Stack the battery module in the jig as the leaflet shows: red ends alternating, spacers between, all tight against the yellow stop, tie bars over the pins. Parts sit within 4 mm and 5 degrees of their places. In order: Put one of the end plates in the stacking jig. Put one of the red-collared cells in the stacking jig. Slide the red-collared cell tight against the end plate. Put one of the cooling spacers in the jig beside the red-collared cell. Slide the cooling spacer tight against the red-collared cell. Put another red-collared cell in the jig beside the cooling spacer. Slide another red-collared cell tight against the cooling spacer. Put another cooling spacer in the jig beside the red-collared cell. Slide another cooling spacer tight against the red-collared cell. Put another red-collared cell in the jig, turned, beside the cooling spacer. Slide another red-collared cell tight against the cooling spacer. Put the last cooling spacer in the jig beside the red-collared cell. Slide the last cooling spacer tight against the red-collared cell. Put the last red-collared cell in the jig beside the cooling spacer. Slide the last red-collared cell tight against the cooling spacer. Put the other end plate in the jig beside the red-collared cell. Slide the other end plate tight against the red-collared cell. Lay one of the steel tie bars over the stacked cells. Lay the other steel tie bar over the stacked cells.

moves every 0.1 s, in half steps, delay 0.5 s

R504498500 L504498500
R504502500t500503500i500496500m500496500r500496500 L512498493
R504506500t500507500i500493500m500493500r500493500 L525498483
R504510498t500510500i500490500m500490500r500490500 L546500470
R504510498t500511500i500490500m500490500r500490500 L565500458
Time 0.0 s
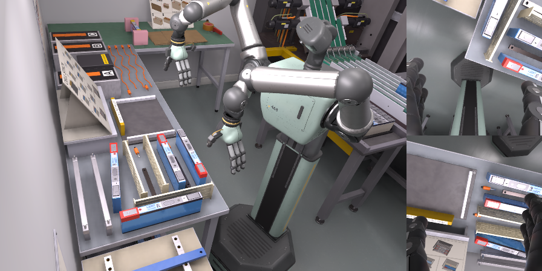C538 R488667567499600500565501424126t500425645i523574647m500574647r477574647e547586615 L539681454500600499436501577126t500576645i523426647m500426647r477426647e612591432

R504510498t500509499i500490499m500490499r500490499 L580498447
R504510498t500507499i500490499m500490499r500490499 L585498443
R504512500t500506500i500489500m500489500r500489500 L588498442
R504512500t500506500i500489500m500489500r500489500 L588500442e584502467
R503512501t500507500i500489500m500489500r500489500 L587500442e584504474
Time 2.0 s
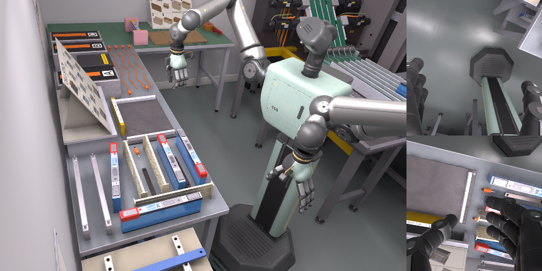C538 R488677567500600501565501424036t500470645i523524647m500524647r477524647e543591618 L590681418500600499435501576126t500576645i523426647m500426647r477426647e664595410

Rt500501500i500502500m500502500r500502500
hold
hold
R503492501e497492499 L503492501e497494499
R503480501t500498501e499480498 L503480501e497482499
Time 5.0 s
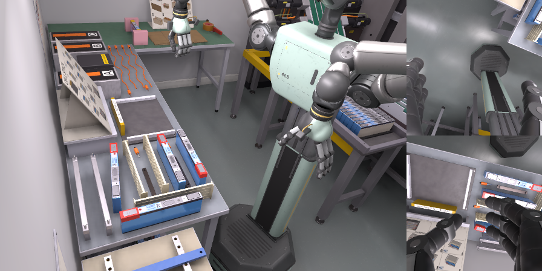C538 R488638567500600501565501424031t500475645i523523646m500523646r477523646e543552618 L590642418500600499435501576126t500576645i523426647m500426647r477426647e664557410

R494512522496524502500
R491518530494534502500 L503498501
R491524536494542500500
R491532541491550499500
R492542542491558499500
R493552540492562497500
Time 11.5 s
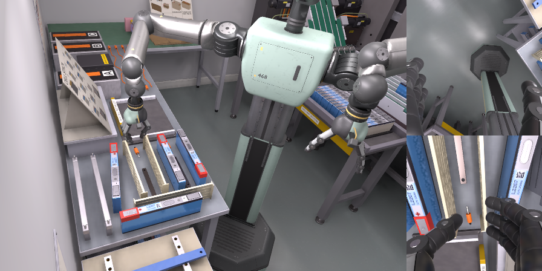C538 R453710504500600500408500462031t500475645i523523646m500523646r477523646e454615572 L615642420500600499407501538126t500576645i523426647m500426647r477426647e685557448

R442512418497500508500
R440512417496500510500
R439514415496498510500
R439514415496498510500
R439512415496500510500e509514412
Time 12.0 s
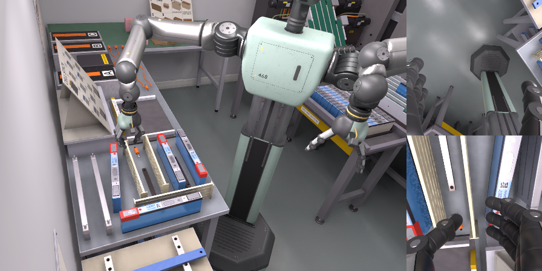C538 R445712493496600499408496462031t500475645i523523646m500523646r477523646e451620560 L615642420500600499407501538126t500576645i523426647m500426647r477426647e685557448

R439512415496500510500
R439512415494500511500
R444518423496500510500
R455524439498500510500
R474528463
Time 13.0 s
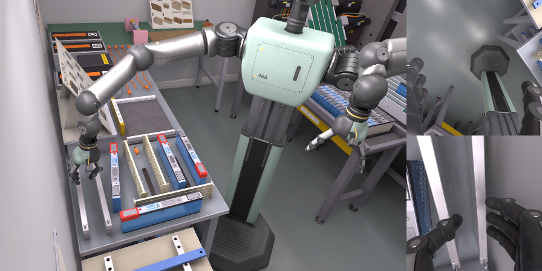C538 R412722450482598493409481462031t500475645i523523646m500523646r477523646e458630515 L615642420500600499407501538126t500576645i523426647m500426647r477426647e685557448

hold
hold
hold
R502494504
hold
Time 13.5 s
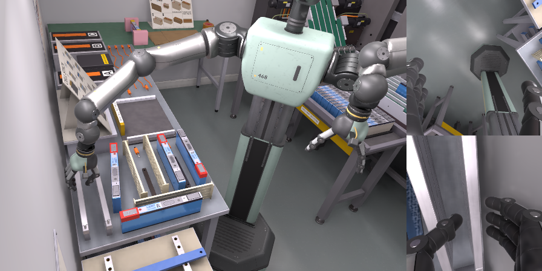C538 R411726449481598493410479462031t500475645i523523646m500523646r477523646e459632515 L615642420500600499407501538126t500576645i523426647m500426647r477426647e685557448

hold
R503498501
hold
R503506501
R500520500
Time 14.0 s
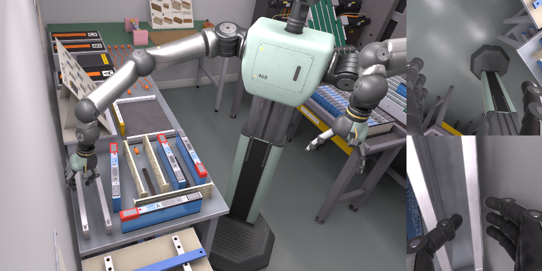C538 R411725449481598493410479462031t500475645i523523646m500523646r477523646e459631515 L615642420500600499407501538126t500576645i523426647m500426647r477426647e685557448

R500532500499500498500
R501538502
R501538502
R503532501
R503520503
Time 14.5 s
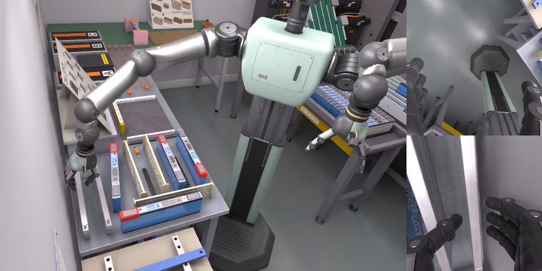C538 R411727449481598493410479462031t500475645i523523646m500523646r477523646e460633514 L615642420500600499407501538126t500576645i523426647m500426647r477426647e685557448

R503508503
hold
hold
hold
hold
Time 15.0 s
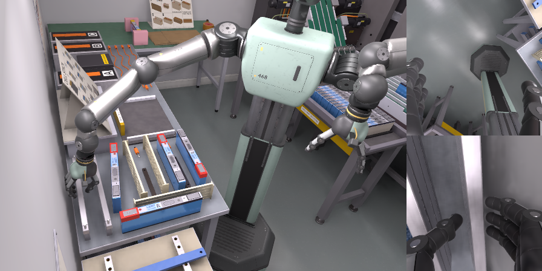C538 R410737448482598492409480462031t500475645i523523646m500523646r477523646e463638509 L615642420500600499407501538126t500576645i523426647m500426647r477426647e685557448

Rt500503500i500497500m500497500r500497500
Rt500505500i500496500m500496500r500496500
Rt500505500i500496500m500496500r500496500
Rt500505500i500496500m500496500r500496500
Rt500505500i500496500m500496500r500496500
Rt500505500i500501500m500501500r500495500
Rt500505500m500501500r500495500
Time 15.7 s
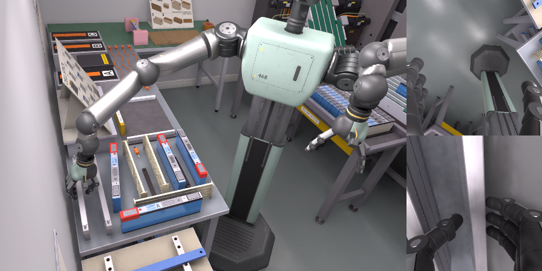C538 R410737448482598492410480462027t500477645i523522646m500522646r477522646e463638509 L615642420500600499407501538126t500576645i523426647m500426647r477426647e685557448

Rt500505498i500497499m500497499r500497499
Rt500517492i500489497m500489497r500490496
Rt500528484i500482494m500482494r500482493
R503486503t500531481i500482493m500482493r500480492
R503468503499500498500i500482493m500482493r500480492
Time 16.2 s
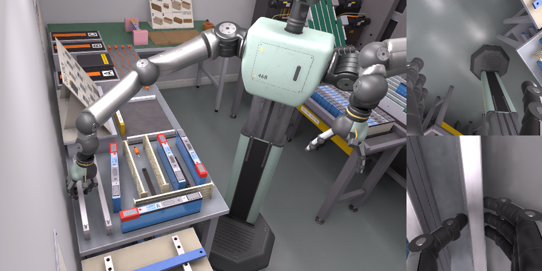C538 R410737448482598492410480462019t500483645i523520647m500520647r477518647e463638509 L615642420500600499407501538126t500576645i523426647m500426647r477426647e685557448

R501438502501500497500
R503406501502500495500
R505382502503500492500e491442489
R505374502503500492500e495438487
R514382507504500494500e492446492
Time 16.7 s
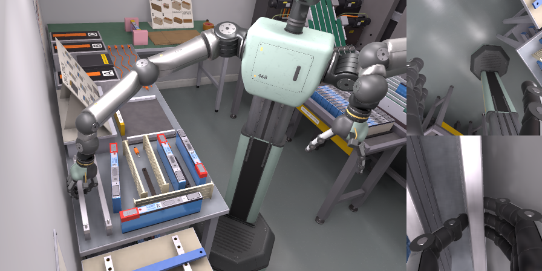C538 R410736448482598493409481462014t500485644i523517646m500517646r477516646e462637510 L615642420501600499407501538126t500576645i523426647m500426647r477426647e685557448

R529396518504500494500e486452519
R548424532502500495500e476460547
R565458547e473482565
R576482553501500497500e478494568
R587490557e482494572
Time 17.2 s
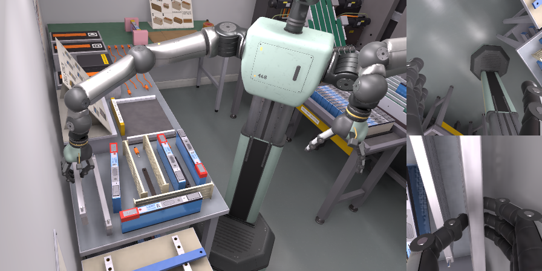C538 R411709449488599495409487462014t500485644i523517646m500517646r477516646e458623512 L615642420500600499407501538126t500576645i523426647m500426647r477426647e685557448

R600494563e486494575
R608494568e489488574
R609490570e494486563
R601490577e497492562
R592492585e500492567
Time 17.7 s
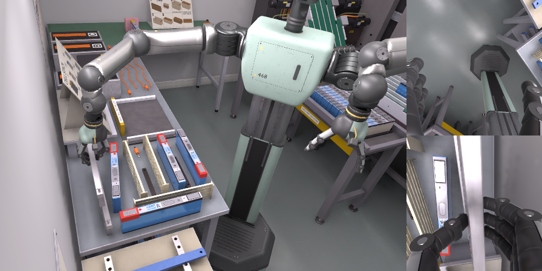C538 R427700460491599496408490461014t500485644i523517646m500517646r477516646e452618532 L615642420501600499407501538126t500576645i523426647m500426647r477426647e685556448

R566494601e504494578
R533494612e511492599
R502494620501502497500
R479494621
R467494620
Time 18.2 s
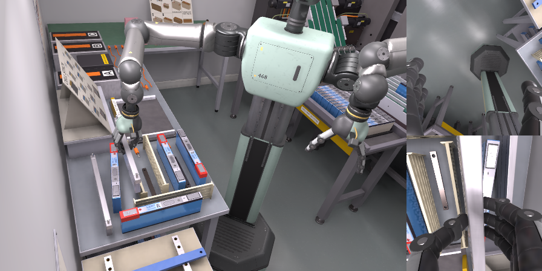C538 R454700480490599496408489461014t500485644i523517646m500517646r477516646e450615552 L615642420500600499407501538126t500576645i523426647m500426647r477426647e685557448

R467494618
R466494616e557460602
R466492616
R462490617
R464492617
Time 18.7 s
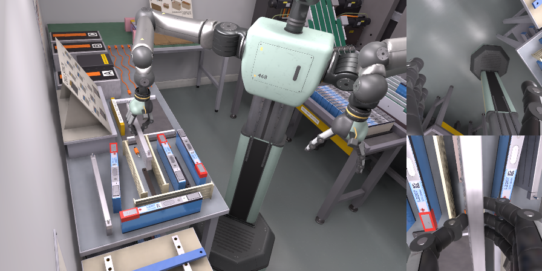C538 R454700511491600496408490462014t500485644i523517646m500517646r477516646e458612583 L615642421500600499407501538126t500576645i523426647m500426647r477426647e685557448

R460494618
R457494615
R454492612e551488539
R451492611501498502500
R448492610
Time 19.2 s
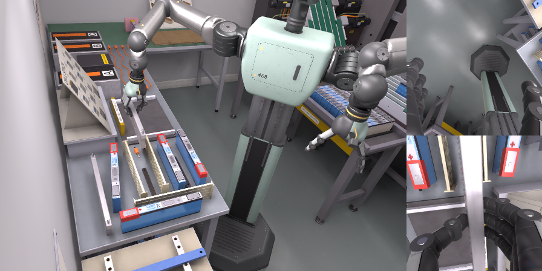C538 R444700543491600496408491462014t500485644i523517646m500517646r477516646e476602608 L615642420500600499407501538126t500576645i523426647m500426647r477426647e685557448

R449492612
R454510599
R463532583
R478556550
R493572520e479536491
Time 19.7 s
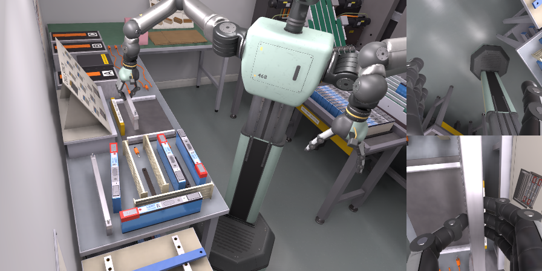C538 R431700573491600496408490461014t500485644i523517646m500517646r477516646e489598618 L615642420500600499407501538126t500576645i523426647m500426647r477426647e685557448

R503574501501498502500e479542491
R505564496
R506546498
R506526500
R505508502
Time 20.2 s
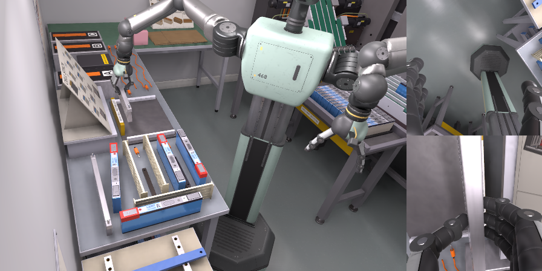C538 R422713592492600496408491461014t500485644i523517646m500517646r477516646e487602617 L615642420500600499407501538126t500576645i523426647m500426647r477426647e685557448

hold
R504492500
hold
hold
R498494496501500497500
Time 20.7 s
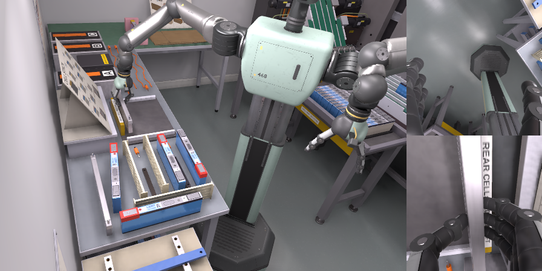C538 R422726591491600496409490460014t500485644i523517646m500517646r477516646e483608615 L615642420500600499407501538126t500576645i523426647m500426647r477426647e685557447

R494500492502500495500
R491504489502500495500
R492508490503500497500
R496512495501498497500
R498514501
R497516499
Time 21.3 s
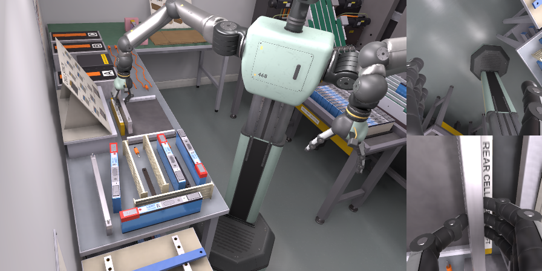C538 R421727591493600497409492460014t500485644i523517646m500517646r477516646e481609613 L615642420500600499407501538126t500576645i523426647m500426647r477426647e685557447

R497516497
R496508495
hold
hold
R499494498498500505500
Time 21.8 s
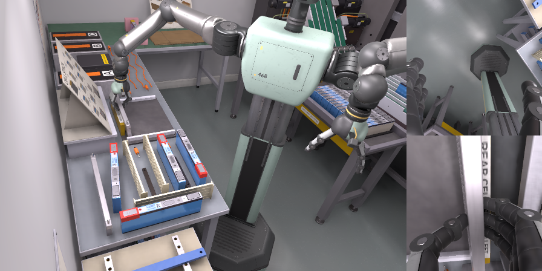C538 R420733590496600498409496460014t500485644i523517646m500516646r477516646e476611609 L615642420500600499407501538126t500576645i523426647m500426647r477426647e685557447

R504494498496500510500
R506492500495500513500
R509490501495500513500
R509492501495500509500
R507494501496500506500
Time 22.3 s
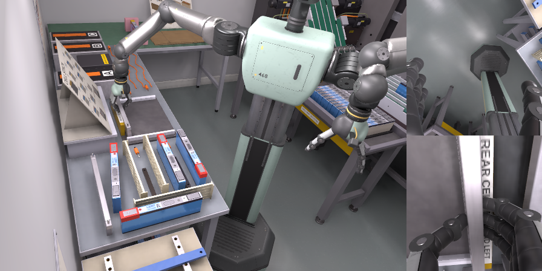C538 R420734590495600498409495460014t500484644i523516646m500516646r477515646e476612609 L615642420500600499407501538126t500576645i523426647m500426647r477426647e684556447

hold
hold
hold
R503500501t500524488i500488496m500488496r500486494
Rt500509497i500496499m500496499r500495499
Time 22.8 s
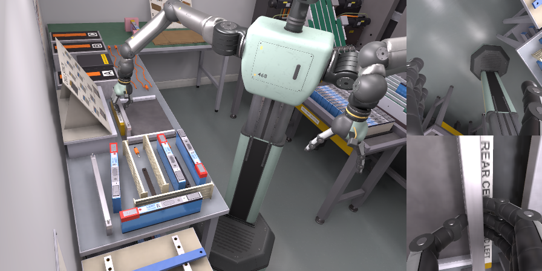C538 R421735590487599494409485460014t500484644i523516646m500516646r477515646e481611614 L615642420501600499407501538126t500576645i523426647m500426647r477426647e685557447

R505498502501500497500t500499500i500501500m500501500r500501500
hold
R503500501t500499500
R503496501i500501500m500501500r500501500
R503480501t500498500i500503500m500503500r500503500
R505460502t500493500i500507500m500507500r500507500
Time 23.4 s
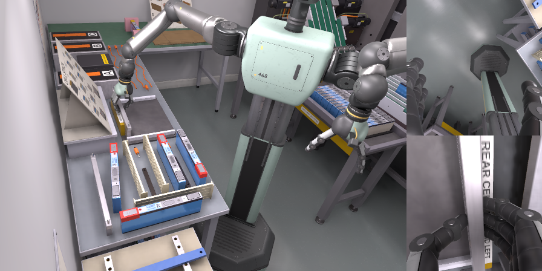C538 R421735590486599494409485460015t500484644i523517646m500517646r477516647e481612614 L616642420500600499407501538126t500576645i523426647m500426647r477426647e685557447

R509438505506500489500t500488499i500510500m500510500r500510500
R514430507510500478500t500489500i500509500m500509500r500509500
R523450508509500481500
R531478511504500490500r500503500
R524492510502500495500
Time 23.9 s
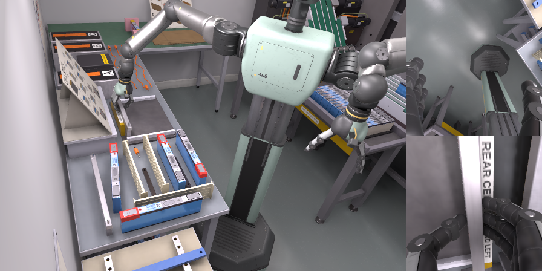C538 R421732590487599494409486460021t500481645i523519646m500519646r477519647e482609615 L615642420501600499407501538126t500576645i523426647m500426647r477426647e685556447

R512496508
Re500506500
hold
hold
B500500499
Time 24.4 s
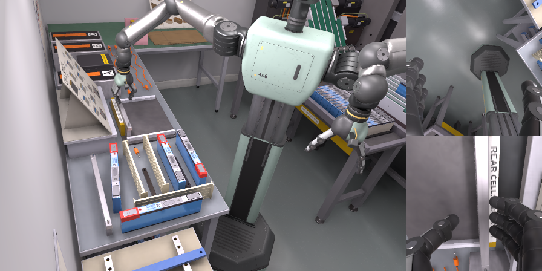C538 R426720592499600500408499460041t500469645i523529646m500529646r477529647e482603614 L615642420501600499407501538126t500576645i523426647m500426647r477426647e684556447

B497498491
B492494475
B487490459
B483487446
B480484437
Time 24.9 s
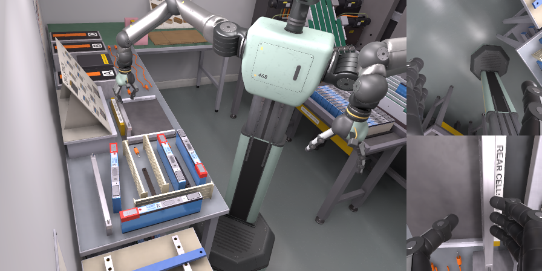C538 R426720592500600500408500460042t500469645i523529646m500529646r477529647e482604614 L615642420500600499407501538126t500576645i523426647m500426647r477426647e684557447

B479483434
B480485437
B483487445
B488490458
B492494474
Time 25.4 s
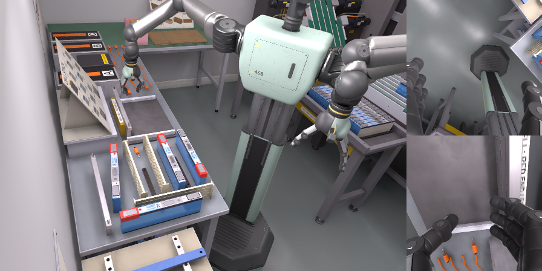C538 R434720623500600501404500473042t500469645i523529646m500529646r477529647e493604641 L597642426500600499413500550126t500576645i523426647m500426647r477426647e667557444

hold
hold
R500498496500500500500
hold
hold
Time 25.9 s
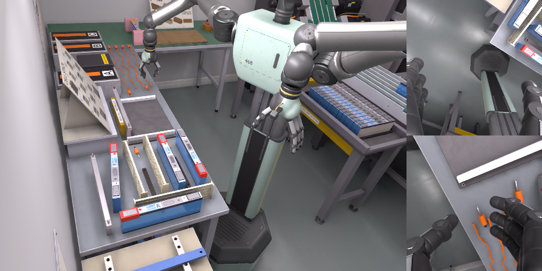C538 R450720666500600500400500492042t500469645i523529646m500529646r477529647e511604668 L571642441500600499425501566126t500576645i523426647m500426647r477426647e645557443

hold
hold
R504496500
hold
hold
